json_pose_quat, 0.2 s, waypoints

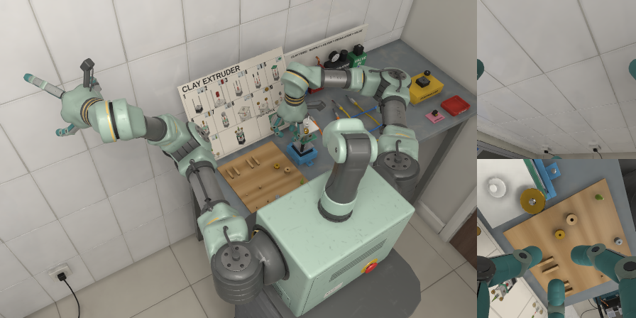R 449 -247 180, 0 0 -100, -54 84 0, 33, tips 0 -25 147, 22 12 147, -22 12 146. L 572 355 542, 91 24 -35, 25 -97 -2, 142, tips 0 82 147, 71 -41 147, -71 -41 147. Base. Camera -254 419 1236, 52 -35 -78, -54 -84 1
{"right": {"position": [0.449, -0.247, 0.180], "rotation": [0.002, 0.280, -0.960, 0.001], "gripper": 0.033, "thumb": [0.000, -0.025, 0.147], "index": [0.022, 0.012, 0.147], "middle": [-0.022, 0.012, 0.146]}, "left": {"position": [0.572, 0.355, 0.542], "rotation": [0.080, -0.815, -0.098, -0.565], "gripper": 0.142, "thumb": [0.000, 0.082, 0.147], "index": [0.071, -0.041, 0.147], "middle": [-0.071, -0.041, 0.147]}, "base": [0.000, 0.000, 0.000]}

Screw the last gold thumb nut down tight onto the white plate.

{"right": {"position": [0.451, -0.233, 0.162], "rotation": [0.000, 0.519, -0.855, -0.001], "gripper": 0.034, "thumb": [0.000, -0.024, 0.147], "middle": [-0.021, 0.011, 0.146]}}
